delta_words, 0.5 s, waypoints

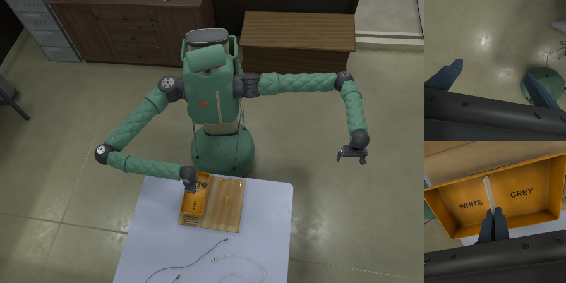R -304 1793 758, 0 100 0, -18 0 -98, 2. L 547 1693 849, 0 100 0, -100 0 3, 110. Base. Camera 1889, -10 85 51, 99 11 0

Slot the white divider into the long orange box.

R down 6 near 1 tipaway 0 close 2 L right 0 B500500500
